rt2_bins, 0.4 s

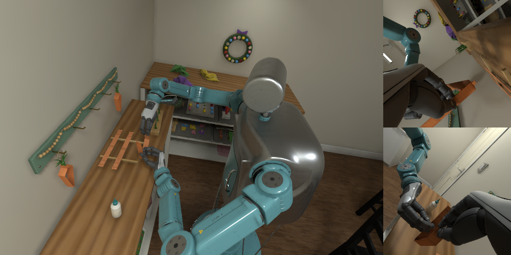R 528 -85 205, 5 27 -96, 23 94 27, 0, tips 15 41 124, 21 52 125, 4 53 125. L 533 -26 130, 93 -37 -6, 35 92 -16, 0, tips 15 -42 123, 21 -52 125, 3 -51 125. Base. Camera 366 619 825, -3 -79 -62, -99 -7 14

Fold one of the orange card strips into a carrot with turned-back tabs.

0 128 128 127 126 128 128 252 128 121 130 129 134 130 127 132 130 128 128 128 128 128 128 255 128 128 128 128 128 128 128 128 128 128 128 128
